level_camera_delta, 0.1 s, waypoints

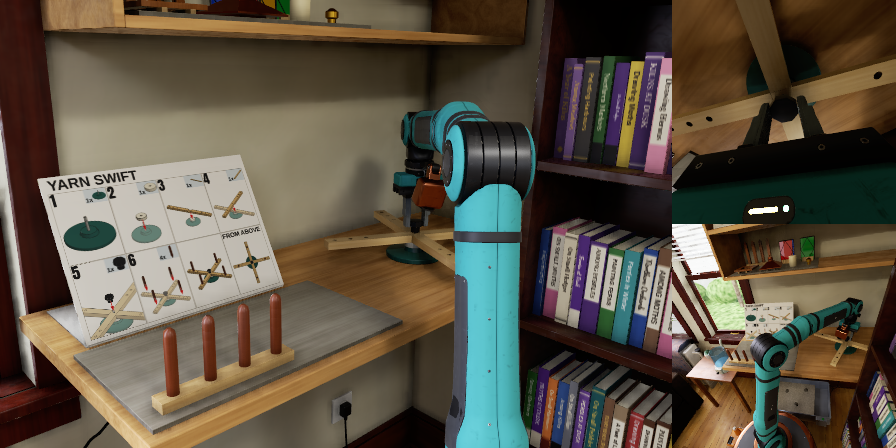R 203 393 1409, 0 100 0, 96 0 27, 36. Camera 481, 0 28 96, 100 -2 0

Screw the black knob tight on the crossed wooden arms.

R500500499500499500511
